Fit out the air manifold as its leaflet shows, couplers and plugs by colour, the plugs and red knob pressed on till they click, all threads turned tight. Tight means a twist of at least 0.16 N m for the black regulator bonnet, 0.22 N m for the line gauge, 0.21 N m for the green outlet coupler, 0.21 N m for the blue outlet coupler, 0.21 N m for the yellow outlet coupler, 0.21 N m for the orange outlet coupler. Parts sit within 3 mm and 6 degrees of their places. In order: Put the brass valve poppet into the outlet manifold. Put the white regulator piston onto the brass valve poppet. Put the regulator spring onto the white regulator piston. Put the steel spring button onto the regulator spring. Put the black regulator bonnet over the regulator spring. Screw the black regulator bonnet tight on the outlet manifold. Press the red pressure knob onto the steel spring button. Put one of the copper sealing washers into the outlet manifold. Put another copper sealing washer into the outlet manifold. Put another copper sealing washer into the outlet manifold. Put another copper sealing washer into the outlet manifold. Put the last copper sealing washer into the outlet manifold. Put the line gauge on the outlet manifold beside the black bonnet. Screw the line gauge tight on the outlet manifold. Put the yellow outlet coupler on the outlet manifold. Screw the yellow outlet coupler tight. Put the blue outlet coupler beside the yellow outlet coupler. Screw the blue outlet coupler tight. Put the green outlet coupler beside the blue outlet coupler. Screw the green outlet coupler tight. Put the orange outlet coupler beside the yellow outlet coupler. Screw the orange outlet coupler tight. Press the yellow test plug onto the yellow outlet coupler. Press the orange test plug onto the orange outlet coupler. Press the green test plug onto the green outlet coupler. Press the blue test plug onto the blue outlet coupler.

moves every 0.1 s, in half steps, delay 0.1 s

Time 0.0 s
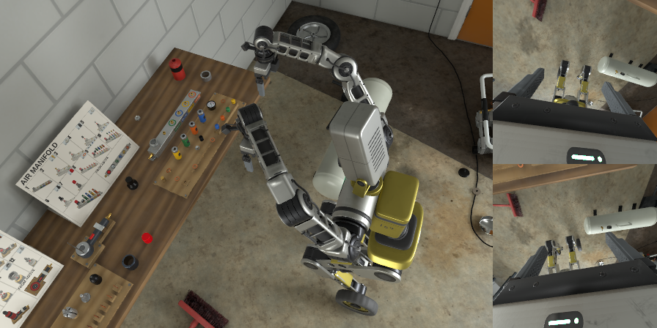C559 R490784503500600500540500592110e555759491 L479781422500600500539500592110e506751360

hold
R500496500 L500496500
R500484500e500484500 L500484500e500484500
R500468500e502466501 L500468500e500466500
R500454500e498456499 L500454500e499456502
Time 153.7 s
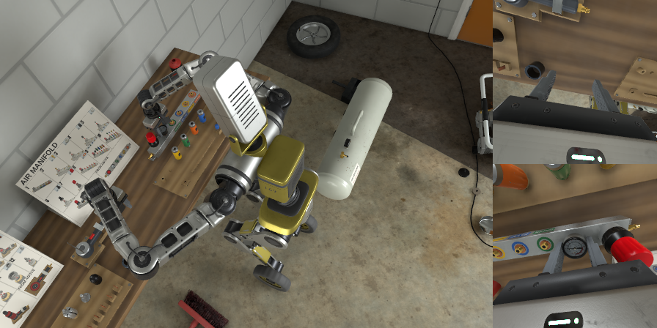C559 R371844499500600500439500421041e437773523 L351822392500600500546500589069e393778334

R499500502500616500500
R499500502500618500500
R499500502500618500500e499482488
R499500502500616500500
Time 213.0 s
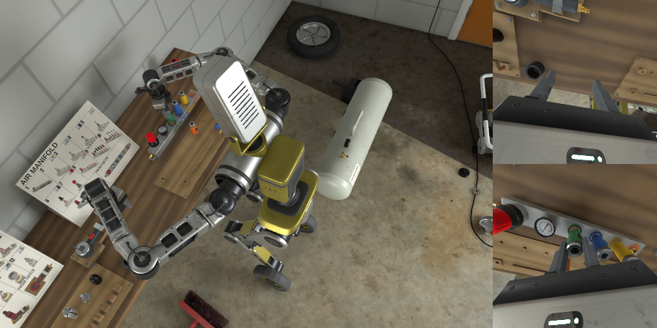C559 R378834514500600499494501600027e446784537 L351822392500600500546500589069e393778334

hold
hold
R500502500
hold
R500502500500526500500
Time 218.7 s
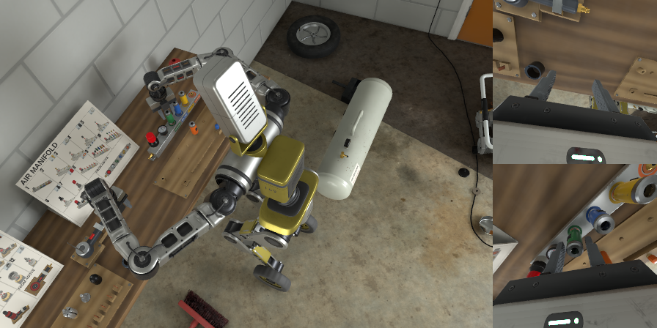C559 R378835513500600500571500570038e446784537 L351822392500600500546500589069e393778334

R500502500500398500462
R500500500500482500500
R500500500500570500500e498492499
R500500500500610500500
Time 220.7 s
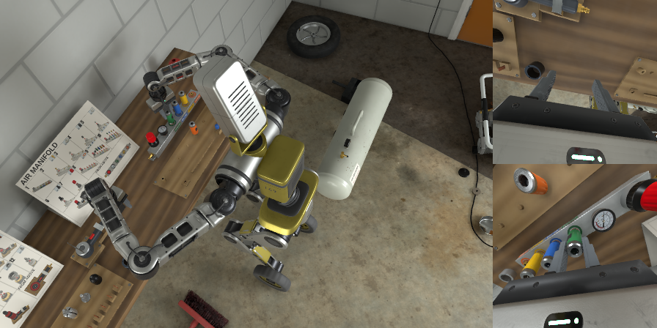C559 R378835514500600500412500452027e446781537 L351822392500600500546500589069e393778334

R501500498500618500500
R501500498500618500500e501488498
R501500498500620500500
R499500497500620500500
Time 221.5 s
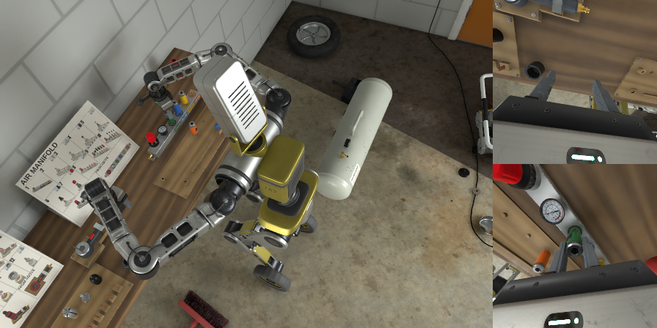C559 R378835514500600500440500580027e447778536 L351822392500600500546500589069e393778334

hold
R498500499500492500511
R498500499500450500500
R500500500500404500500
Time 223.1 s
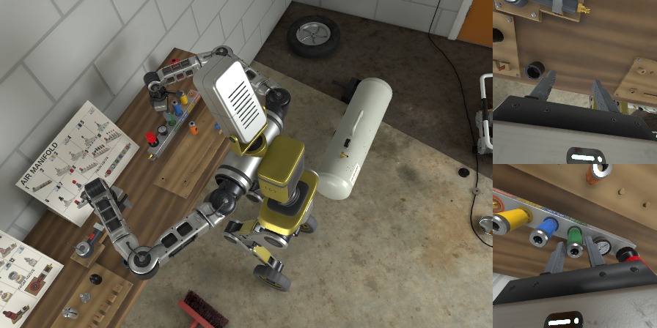C559 R378835514500600500532500405038e446782537 L351822392500600500546500589069e393778334

R500500500500380500500
R499500502500380500500
R499500502500382500500
R500500500500382500500
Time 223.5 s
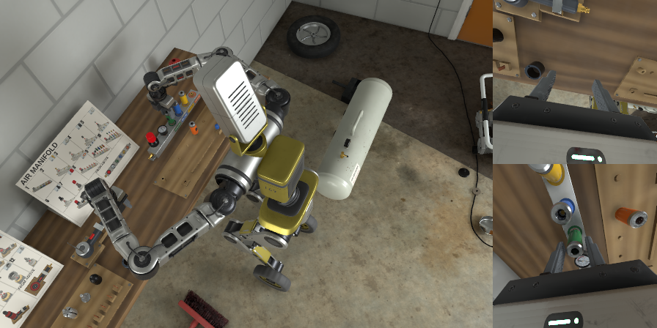C559 R378835514500600500594500466038e446784537 L351822392500600500546500589069e393778334

R501500498500380500500
R500500500500380500500
R500502500500382500500
R500500500500382500500e498498499
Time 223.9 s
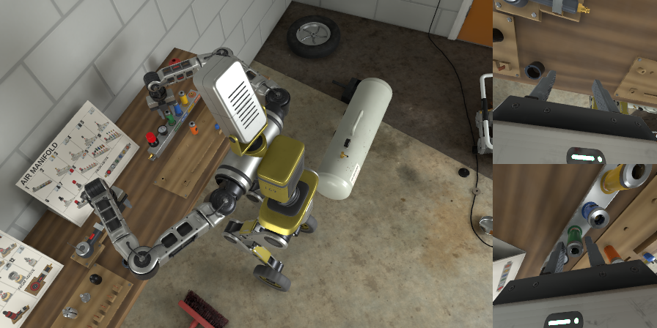C559 R378835514500600500585500552038e446785537 L351822392500600500546500589069e393778334

R500500500500380500500
R500500500500396500462
R500502500500480500500
R500500500500570500500
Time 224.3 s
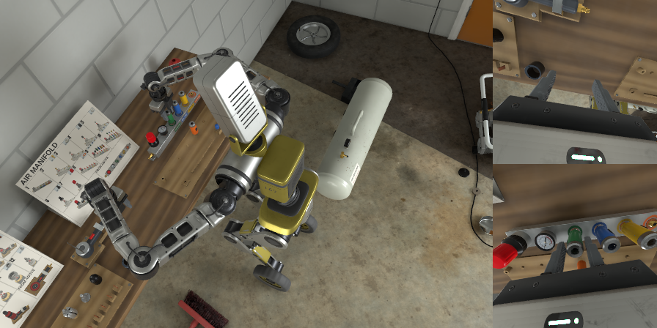C559 R378836514500600500542500591028e446785537 L351822392500600500546500589069e393778334

R500500500500612500500
R500500500500620500500
R500500500500620500500
R500500500500618500500e501488498
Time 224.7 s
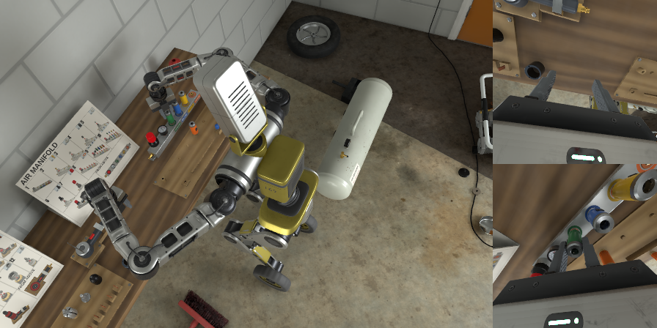C559 R378836514500600500596500527028e446784537 L351822392500600500546500589069e393778334

R500500500500618500500
R500500500500620500500
R500500500500620500500
R500500500500620500500
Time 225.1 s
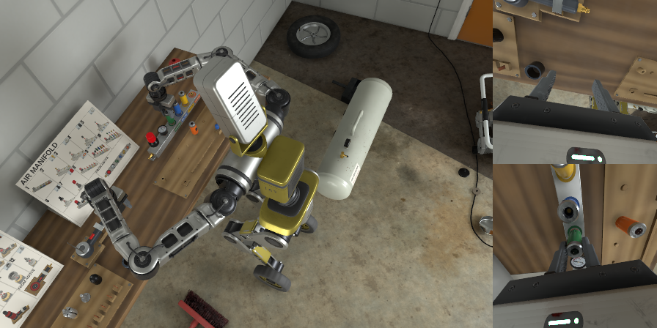C559 R378836514500600500581500442028e446783537 L351822392500600500546500589069e393779334

R500500500500620500500
R500500500500618500500
R500500500500618500500
R500500500500620500500
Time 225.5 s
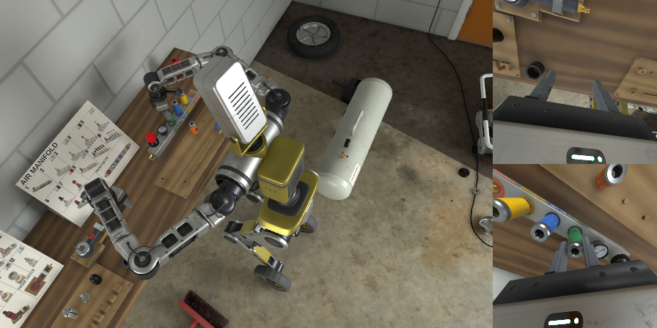C559 R378836514500600500506500400028e446782537 L351822392500600500546500589069e393779334

R500500500500620500500
R500500500500618500500
R500500500500618500500
R501500498500620500500
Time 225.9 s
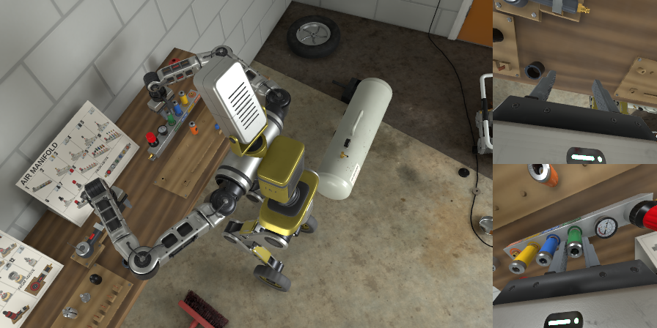C559 R378836514500600500426500433028e446781537 L351822392500600500546500589069e393779334

R501500498500620500500
R501500498500618500500e501486498
R501500498500618500500
R501500498500620500500
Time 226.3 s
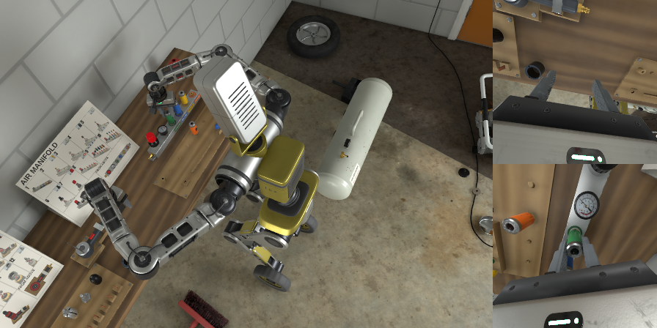C559 R378836514500600500401500516028e446779536 L351822392500600500546500589069e393779334

R500500500500620500500
R500500500500610500500
R500500500500570500500
hold
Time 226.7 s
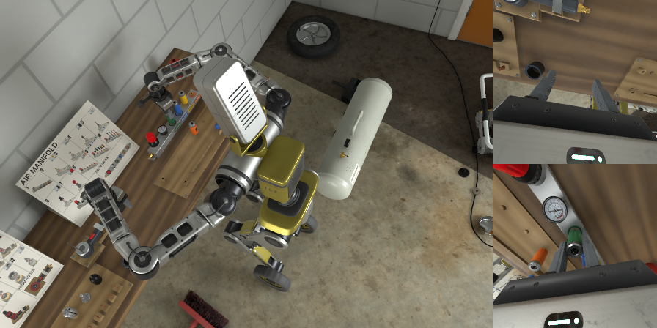C559 R378836514500600500439500579028e447778536 L351822392500600500546500589069e393779334

R500500500500504500500
hold
R500500500500492500510
R500500500500450500500
R500500500500406500500
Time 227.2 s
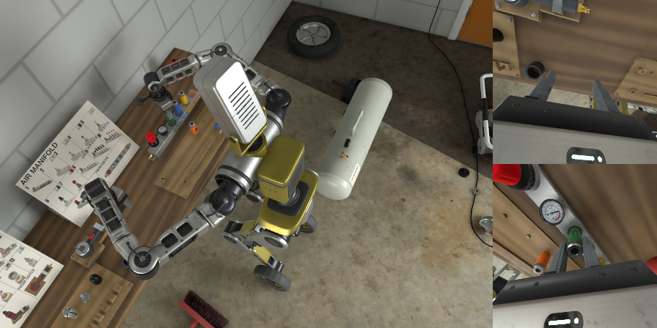C559 R378836514500600500434500575038e447778536 L351822392500600500546500589069e393779334

R500500500500386500500
R500500500500382500500
R500500500500380500500
R500500500500380500500
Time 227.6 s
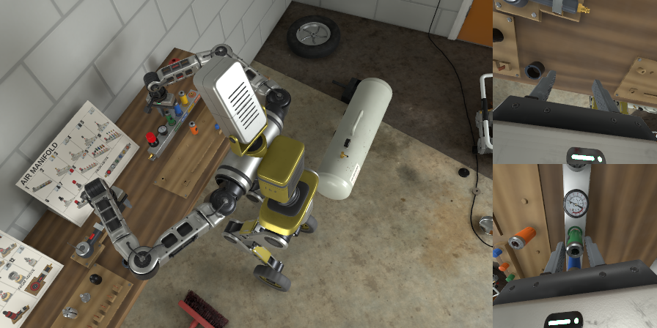C559 R378836514500600500400500501038e446780536 L351822392500600500546500589069e393779334

R500500500500382500500
R500500500500382500500
R500500500500382500500
R500500500500380500500
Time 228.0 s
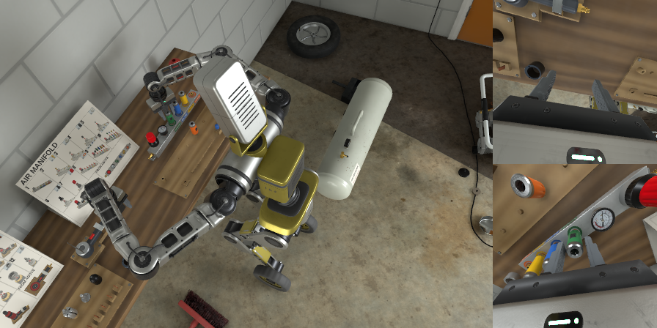C559 R378836514500600500437500422038e446782537 L351822392500600500546500589069e393779334

R500500500500380500500e502498501
R500500500500382500500
R500500500500382500500
R500500500500382500500
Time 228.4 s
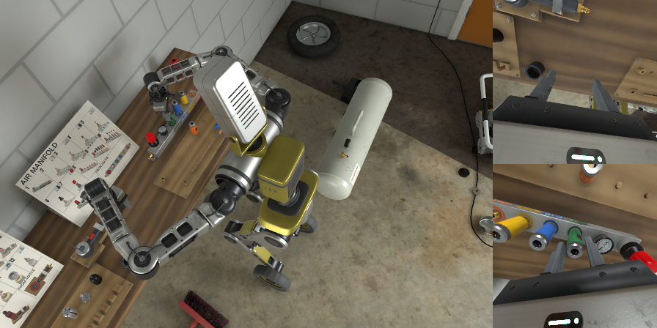C559 R378836514500600501521500402038e446782537 L351822392500600500546500589069e393778334

R500500500500380500500
R499500502500380500500
R499500502500382500500
R500500500498398499462
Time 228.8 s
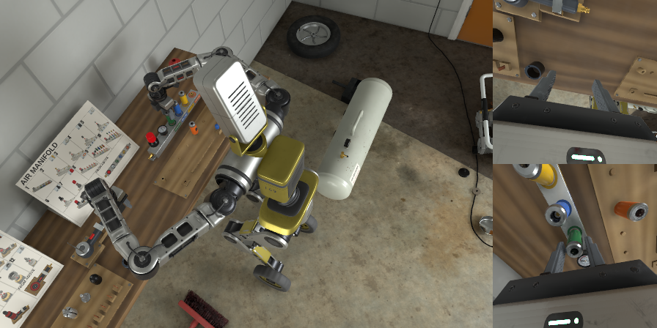C559 R378836514500600501590501456038e446784537 L351822392500600500546500589069e393778334

R501500498498480499500
R500500500500568500500
R500500500500610500500
R500500500500618500500
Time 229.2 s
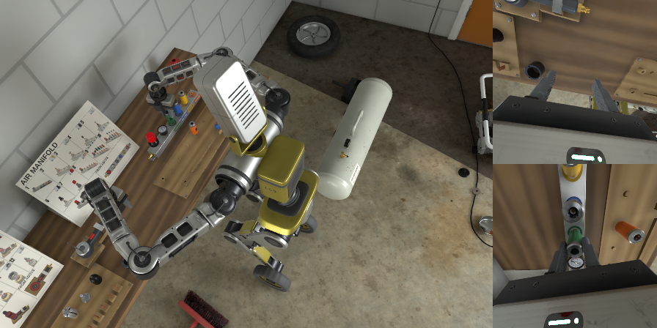C559 R378836514500600500587500451027e446784537 L351822392500600500546500589069e393778334

R500500500500618500500e503488499
R500500500500616500500
R500500500500616500500
R500500500500618500500
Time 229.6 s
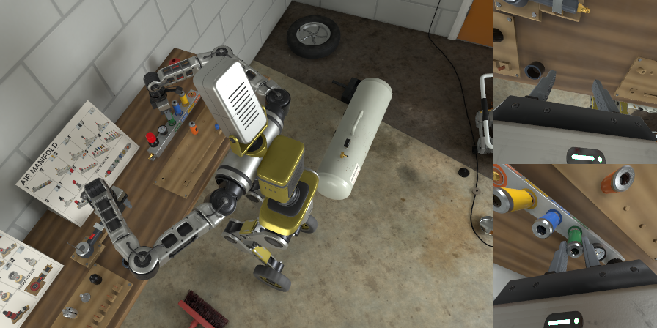C559 R378836514500600500518500402027e446782537 L351822392500600500546500589069e393779334

R500500500500618500500
R500500500500618500500
R500500500500616500500
R500500500500616500500
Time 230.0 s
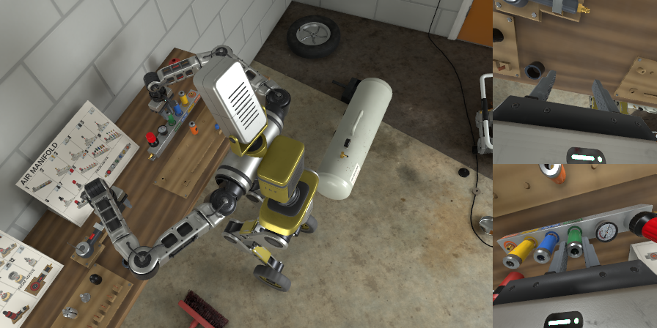C559 R378836514500600500435500424027e446781537 L351822392500600500546500589069e393779334

R500500500500618500500
R500500500500618500500
R500500500500618500500
R500500500500610500500
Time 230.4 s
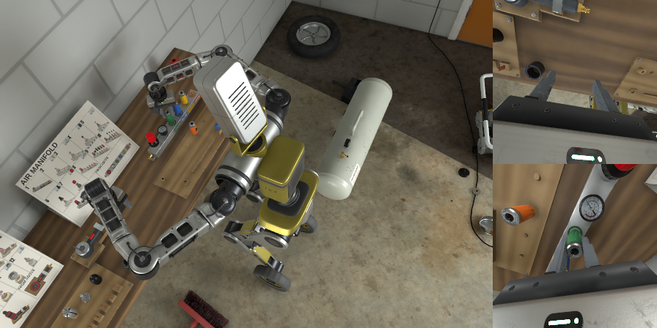C559 R378836514500600500400500501027e446780536 L351822392500600500546500589069e393779334

R500500500500568500500
R500500500500524500500
hold
hold
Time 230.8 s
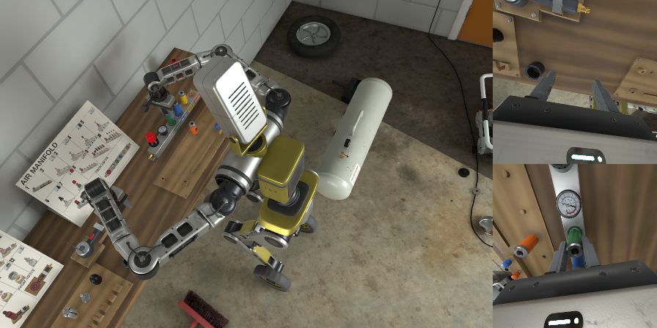C559 R378836514500600500409500541027e446780536 L351822392500600500546500589069e393779334

R500500500500534500500
R500500500500562500500e503488499
R500500500500548500500
hold
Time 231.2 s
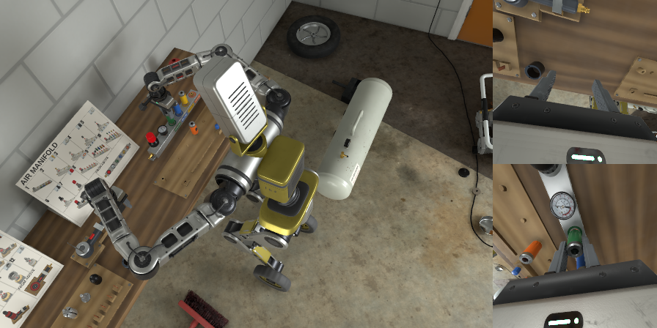C559 R378836514500600500422500563028e447778536 L351822392500600500546500589069e393778334

R500500500500508500500
hold
hold
R500500500500504500511
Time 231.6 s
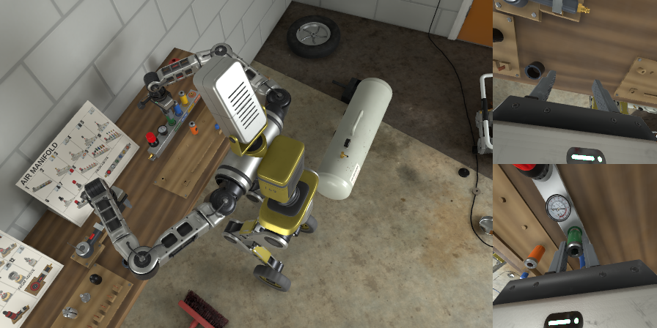C559 R378836514500600500424500565027e447778536 L351822392500600500546500589069e393778334

hold
hold
hold
hold
hold
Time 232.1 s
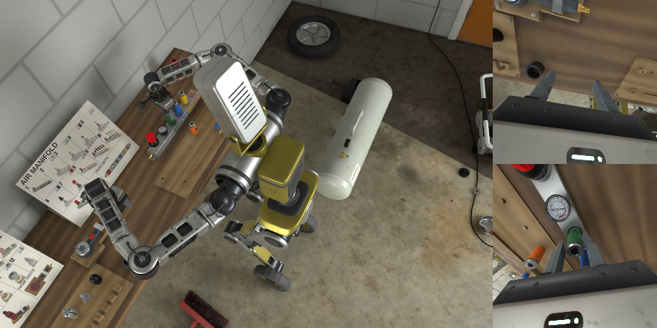C559 R378836514500600500425500567038e447778536 L351822392500600500546500589069e393778334

R500488500500468500500
R500474500500434500500
R503458499500412500500
R506452497500398500504
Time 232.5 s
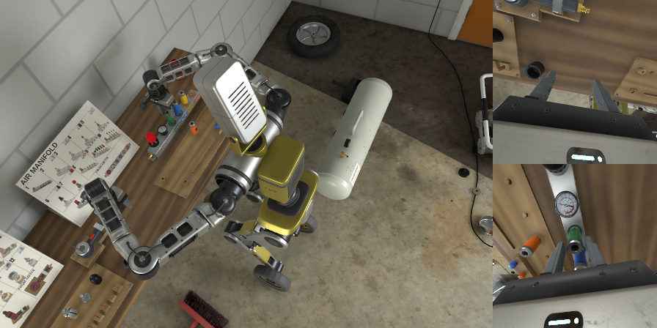C559 R378831514500600500405500531038e447777536 L351822392500600500546500589069e393778334

R524460490500392500500
R543476480500392500500
R557492474500392500500
R564504471500392500500
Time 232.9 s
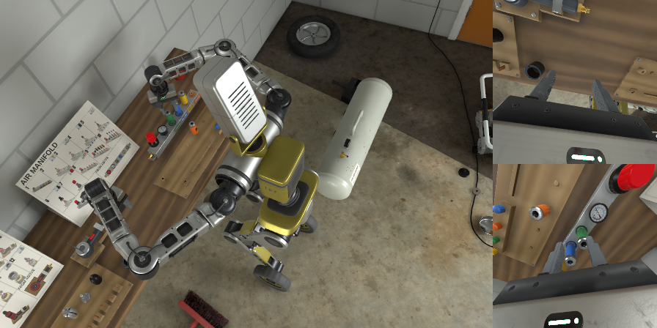C559 R386825510500600500413500452042e452775540 L351822392500600500546500589069e393778334

R565516472501392498500
R565524472501392498500
R557528474498392499500
R544526481498396499500e519512515
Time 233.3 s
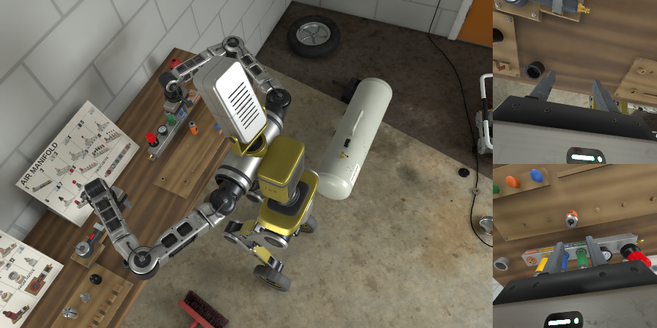C559 R400829503500600500476500403042e458779546 L351822392500600500546500589069e393778334

R527522487500414500500
R515518492500438500500
R506512497499468497500
hold
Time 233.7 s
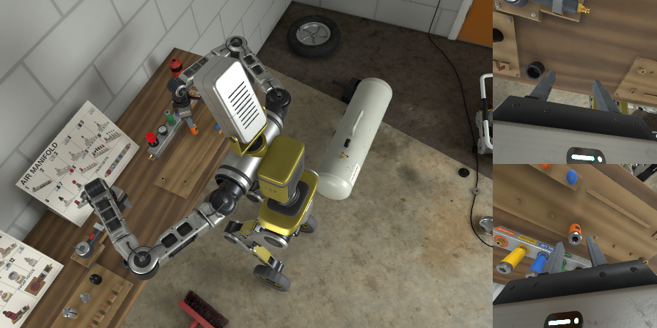C559 R404833502500600500523500403042e460781547 L351822392500600500546500589069e393778334

R500500500500500500500
hold
hold
R500500500500500500500
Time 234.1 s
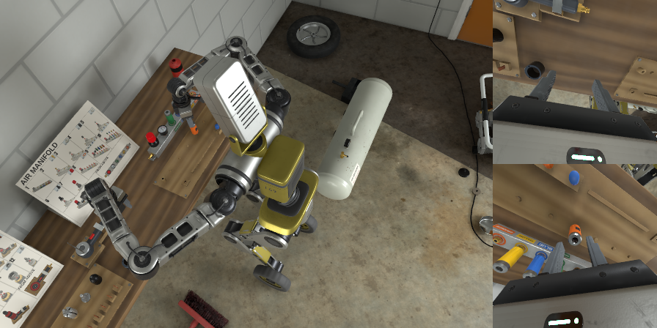C559 R404833502500600500524500403042e460781547 L351822392500600500546500589069e393778334

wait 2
R500520500
R500540500
R500546500
R500540500
R500524500
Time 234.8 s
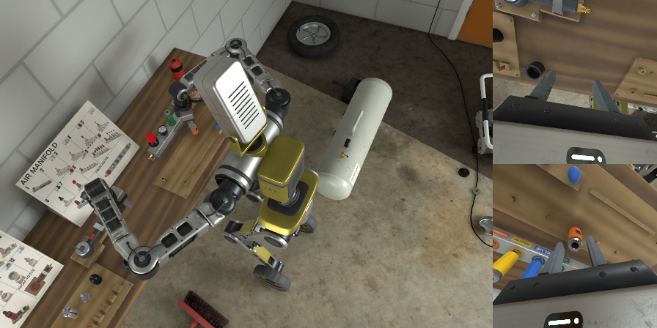C559 R404841502500600500524500403042e460785547 L351822392500600500546500589069e393778334

hold
hold
R500500500500500500460
R500500500500500500460
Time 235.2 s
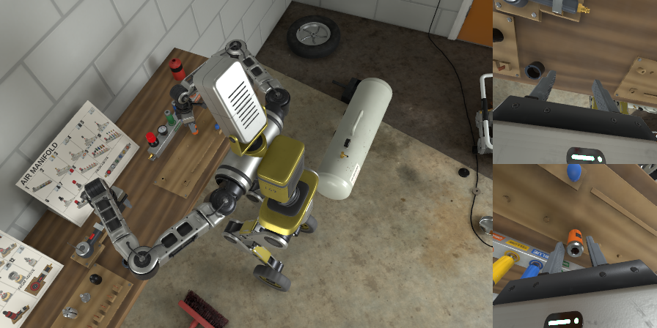C559 R404843502500600500524500403042e460786547 L351822392500600500546500589069e393778334

R500500500500500500466
hold
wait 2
R500474500500472500500
R499448502500440500500
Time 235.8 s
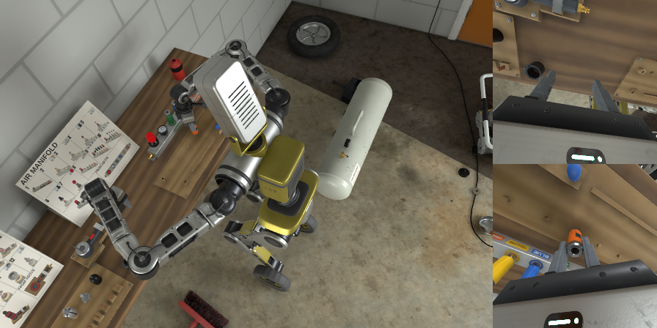C559 R404843502500600500526500403028e460785547 L351822392500600500546500589069e393778334

R498424517500420500500
R496410537500410500500
R493414560500404500500
R490428577500402500500
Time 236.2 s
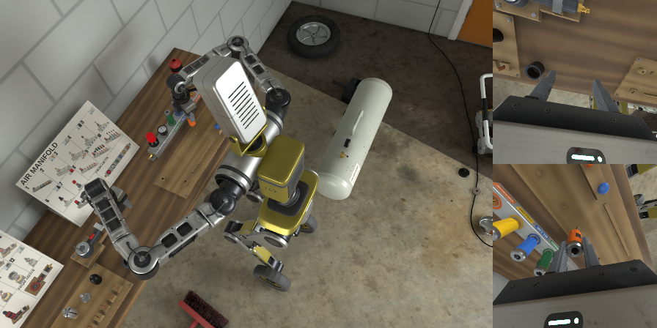C559 R403825507500600500577500437028e463779548 L351822392500600500546500589069e393778334

R488440589500402500500
R487452595500402500500e523484508
R488466598502404501500e515492506
R489480601502406501500e509500505
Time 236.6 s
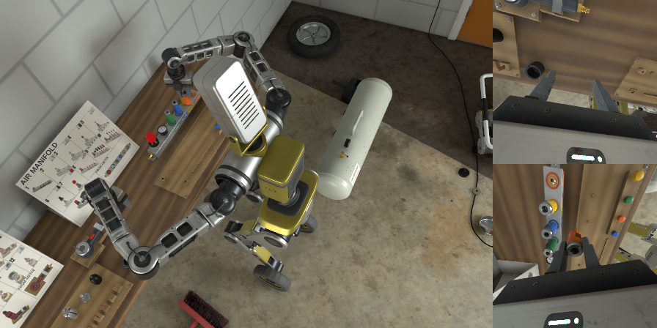C559 R401813527500600499600500504028e468777550 L351822392500600500546500589069e393778334

R489506601503404499500e504512505
R488530594502402501500e506516506
R491560572500402500500
R495580547502404501500
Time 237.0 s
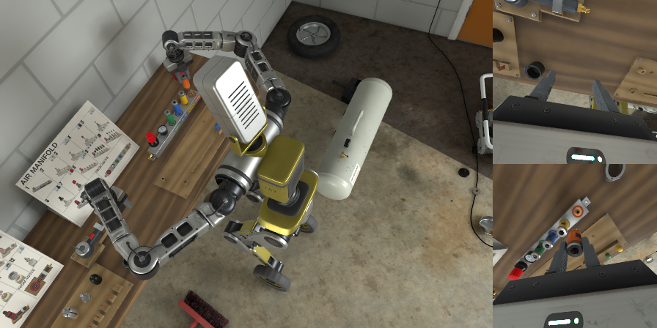C559 R399816548500600499572501569028e469780551 L351822392500600500546500589069e393778334

R497574523502420501500
R499552506500442500500
R500526500500468500500
hold
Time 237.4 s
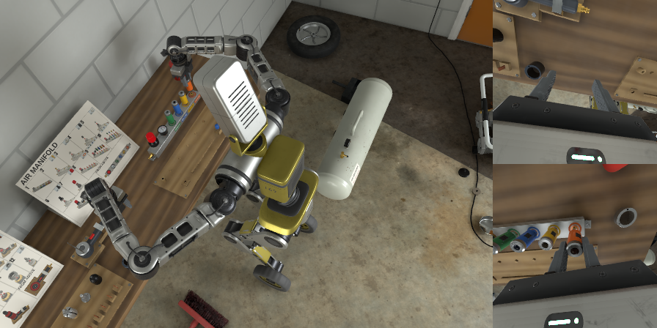C559 R398830552500600499528501596027e470786552 L351822392500600500546500589069e393778334

hold
hold
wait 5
R500504500
R499510502
